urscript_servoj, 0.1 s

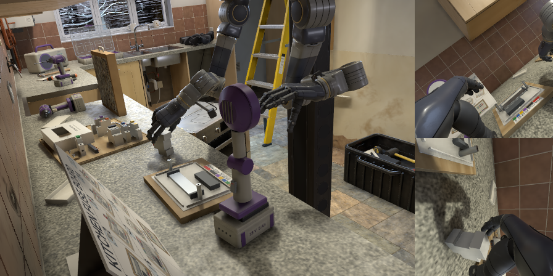R joints 9 24 -60 90 -28 -85 16, 506 -83 982, 22 -60 -77, 94 34 0, 70, tips 15 4 125, 24 89 126, 7 89 125, -10 40 66, -21 39 59. L joints 77 -17 3 124 80 -99 -74, 317 310 1091, 62 -17 -76, -74 21 -64, 96, tips 15 12 123, 21 -106 124, 4 -106 125, -13 -107 122, -28 -104 102. Torso joints 728. Base. Camera 875 1000 1402, -42 -83 -37, -87 49 -10
servoj([0.1555, 0.4213, -1.0430, 1.5778, -0.4924, -1.4831, 0.2818]) # right
rq_move(70) # right
set_thumb([0.015, 0.004, 0.125]) # right
set_index([0.024, 0.089, 0.126]) # right
set_middle([0.007, 0.089, 0.125]) # right
set_ring([-0.010, 0.040, 0.066]) # right
set_little([-0.021, 0.039, 0.059]) # right
servoj([1.3517, -0.2896, 0.0520, 2.1682, 1.4001, -1.7284, -1.2904]) # left
rq_move(0) # left
set_thumb([0.015, 0.012, 0.123]) # left
set_index([0.021, -0.106, 0.124]) # left
set_middle([0.004, -0.106, 0.125]) # left
set_ring([-0.013, -0.107, 0.122]) # left
set_little([-0.028, -0.104, 0.102]) # left
set_torso([0.728])
set_base([0.000, 0.000, 0.0000])

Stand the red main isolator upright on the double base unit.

servoj([0.2117, 0.4086, -0.9738, 1.6535, -0.3492, -1.4447, 0.2348]) # right
rq_move(69) # right
set_thumb([0.015, 0.005, 0.125]) # right
set_middle([0.006, 0.090, 0.125]) # right
